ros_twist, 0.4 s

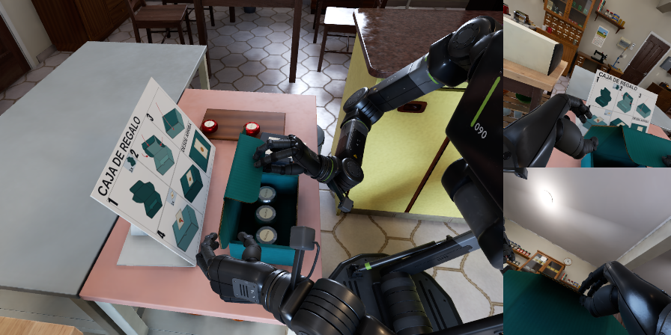R 499 -71 205, 99 5 -14, 14 -2 99, 0, tips 15 40 124, 24 53 125, 1 57 125, -10 43 56, -22 42 51. L 565 125 211, 14 -87 -47, -99 -16 0, 34, tips 15 -22 124, 24 -71 125, 6 -71 125, -10 -40 66, -21 -39 60. Base. Camera 523 416 687, -1 -70 -71, -100 3 -2

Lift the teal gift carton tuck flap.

right_twist: {linear: {x: 0.041, y: -0.005, z: -0.043}, angular: {x: -0.05, y: -0.29, z: 0.01}}
right_gripper: {position: 0.000}
right_thumb: {thumb_x: 0.000, thumb_y: 0.000, thumb_z: 0.000}
right_index: {index_x: 0.000, index_y: 0.000, index_z: 0.000}
right_middle: {middle_x: 0.000, middle_y: 0.000, middle_z: 0.000}
right_ring: {ring_x: 0.000, ring_y: 0.000, ring_z: 0.000}
right_little: {little_x: 0.000, little_y: 0.000, little_z: 0.000}
left_twist: {linear: {x: -0.001, y: 0.000, z: 0.001}, angular: {x: 0.00, y: 0.00, z: 0.00}}
left_gripper: {position: 0.034}
left_thumb: {thumb_x: 0.000, thumb_y: 0.000, thumb_z: 0.000}
left_index: {index_x: 0.000, index_y: 0.000, index_z: 0.000}
left_middle: {middle_x: 0.000, middle_y: 0.000, middle_z: 0.000}
left_ring: {ring_x: 0.000, ring_y: 0.000, ring_z: 0.000}
left_little: {little_x: 0.000, little_y: 0.000, little_z: 0.000}
cmd_vel: {linear: {x: 0.000, y: 0.000}, angular: {z: 0.000}}
